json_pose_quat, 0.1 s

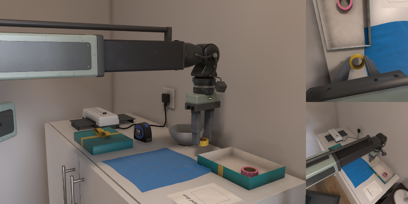R 587 492 62, -1 0 -100, -60 -80 1, 43. Camera 638 -398 330, -22 96 -17, 97 23 0
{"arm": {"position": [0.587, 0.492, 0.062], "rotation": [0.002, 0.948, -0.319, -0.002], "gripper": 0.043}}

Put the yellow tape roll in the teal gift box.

{"arm": {"position": [0.587, 0.492, 0.077], "gripper": 0.038}}
